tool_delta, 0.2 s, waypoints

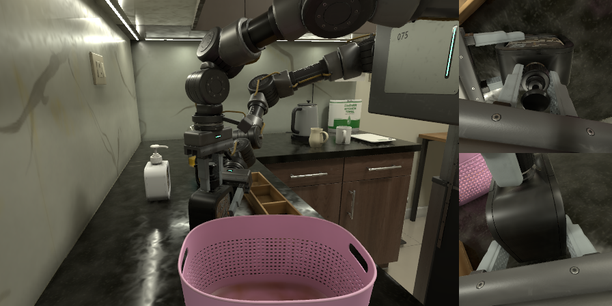R -35 283 580, -32 42 -85, -93 1 36, 64. L -46 206 552, 0 100 -1, -59 0 -81, 33. Camera 331, -1 25 97, 100 3 0

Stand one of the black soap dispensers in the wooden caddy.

R500500500500500500490 L500499502500500560467
